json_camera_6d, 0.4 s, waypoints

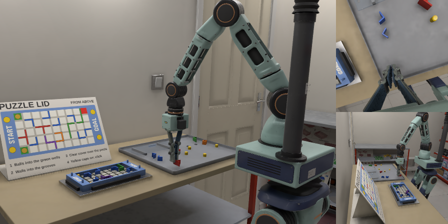R 25 187 1328, -3 98 18, 79 -9 60, 3. Base. Camera 459, 3 -99 -17
{"arm": {"position": [0.025, 0.187, 1.328], "rotation": [-0.609, -0.157, 0.777, 0.793, -0.085, 0.604], "gripper": 0.003}, "base": [0.000, 0.000, 0.000]}

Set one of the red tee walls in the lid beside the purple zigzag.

{"arm": {"position": [-0.031, 0.152, 1.291], "rotation": [-0.304, -0.175, 0.937, 0.952, -0.026, 0.304], "gripper": 0.000}, "base": [-0.001, 0.000, 0.000]}
